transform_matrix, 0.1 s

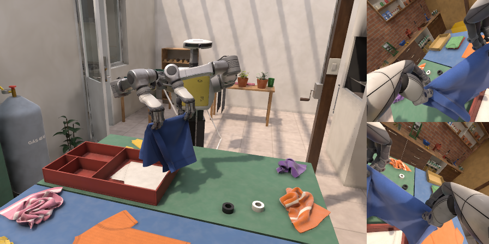R 783 -224 1177, 0 0 -100, 72 69 0, 4, tips 17 42 133, 23 62 136, 5 62 136, -11 58 132. L 657 -92 1178, 0 0 -100, -73 -69 0, 4, tips 18 -46 131, 24 -66 135, 7 -66 135, -11 -63 132. Base. Camera 1884 -153 1595, -94 4 -34, 4 100 2
right matrix: -0.690 0.723 0.002 0.783 0.723 0.690 0.001 -0.224 -0.001 0.002 -1.000 1.177; gripper: 0.004; thumb: 0.017 0.042 0.133; index: 0.023 0.062 0.136; middle: 0.005 0.062 0.136; ring: -0.011 0.058 0.132
left matrix: 0.688 -0.725 0.002 0.657 -0.725 -0.688 0.002 -0.092 0.001 -0.003 -1.000 1.178; gripper: 0.004; thumb: 0.018 -0.046 0.131; index: 0.024 -0.066 0.135; middle: 0.007 -0.066 0.135; ring: -0.011 -0.063 0.132
base: 0.000 0.000 0.000

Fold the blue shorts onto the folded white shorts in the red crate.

right matrix: -0.690 0.724 0.003 0.782 0.724 0.690 0.000 -0.223 -0.002 0.002 -1.000 1.178; gripper: 0.000; thumb: 0.020 0.071 0.119; index: 0.021 0.043 0.127; middle: 0.006 0.051 0.131; ring: -0.011 0.056 0.131
left matrix: 0.688 -0.726 0.004 0.657 -0.726 -0.688 0.001 -0.092 0.002 -0.003 -1.000 1.179; gripper: 0.000; thumb: 0.020 -0.070 0.119; index: 0.022 -0.048 0.128; middle: 0.006 -0.058 0.131; ring: -0.011 -0.062 0.132
base: 0.007 0.017 -0.115
